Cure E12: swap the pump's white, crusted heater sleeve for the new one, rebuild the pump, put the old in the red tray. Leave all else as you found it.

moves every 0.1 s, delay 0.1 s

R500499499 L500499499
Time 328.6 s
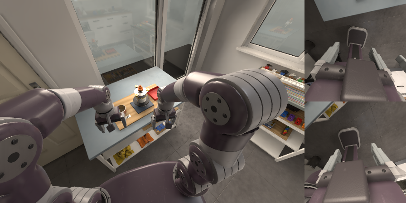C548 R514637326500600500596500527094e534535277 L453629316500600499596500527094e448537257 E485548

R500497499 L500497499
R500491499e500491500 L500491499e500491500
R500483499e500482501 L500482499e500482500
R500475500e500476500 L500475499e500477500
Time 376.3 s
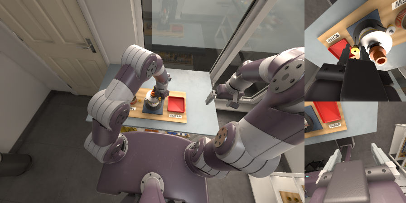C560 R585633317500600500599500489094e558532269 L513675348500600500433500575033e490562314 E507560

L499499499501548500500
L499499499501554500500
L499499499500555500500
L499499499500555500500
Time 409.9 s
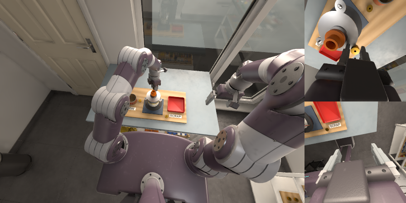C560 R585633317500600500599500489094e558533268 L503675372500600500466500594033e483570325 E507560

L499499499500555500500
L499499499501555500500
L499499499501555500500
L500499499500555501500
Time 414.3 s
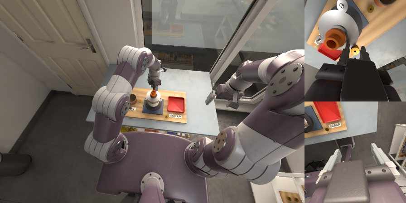C560 R585633317500600500599500489094e558533268 L503675372500600500463500593033e483570326 E507560

L499499499501562501500
L500499499501562501500
L500499499500561500500
L499499499500561500500
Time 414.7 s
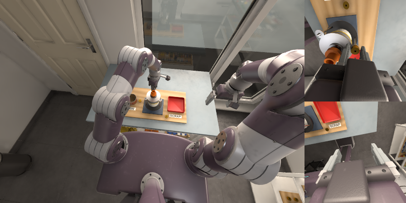C560 R585633317500600500599500489094e558533268 L503675372500600500548500587033e483570325 E507560

L499499499500562501500
L499499499500562501500
L499499499500562500500
L499500499500561500500
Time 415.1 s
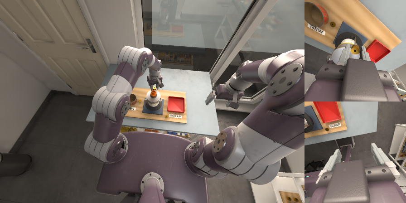C560 R585633317500600500599500489094e558533268 L503675372500600500598500518033e483570325 E507560

L499500499501562500500
L499499499501562501500
L499498499501562501500
L500499499500562501500
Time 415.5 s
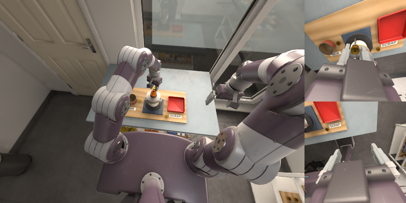C560 R585633317500600500599500489094e558533268 L503675372500600500576500435033e483570325 E507560

L500499499500562500500
L499499499500562500500
L499499499501561500500
L499499499501562501500
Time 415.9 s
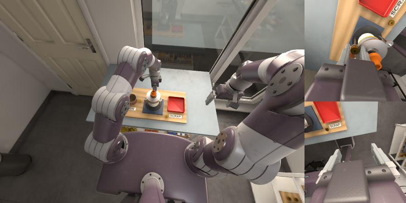C560 R585633317500600500599500489094e558533268 L503675372500600500498500400033e483570325 E507560

L499499499501562501500
L499499499500562501500
L499499499500562500500
L499499500500561500500
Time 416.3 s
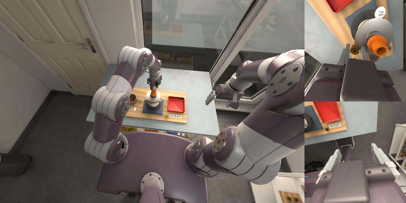C560 R585633317500600500599500489094e558533268 L503675372499600500421499439033e483570325 E507560

L499499500501561500500
L500499499501549500467
L500499498500526500500
hold
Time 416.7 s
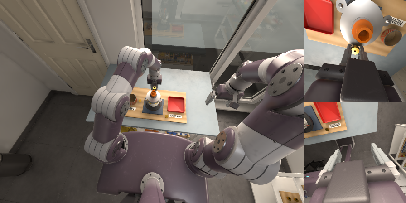C560 R585633317500600500599500489094e558533268 L503675372500600500400500509024e483570325 E507560

hold
L499499499500486500500
L499499499500463500500
L499499499500445499500
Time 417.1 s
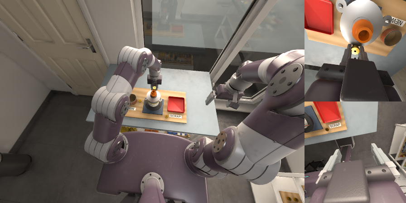C560 R585633317500600500599500489094e558533268 L503675372500600500400500498024e483570325 E507560

L499499499500439499500
L499499499500438499500
L499499499500438499500
L499499499500438499500
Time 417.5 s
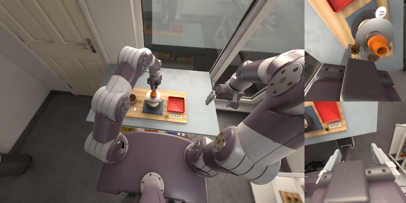C560 R585633317500600500599500489094e558533268 L503675372499600500437500423024e483570325 E507560

L499499499500438499500
L499499499500438498500
L499499499500438498500
L499499499500438499500
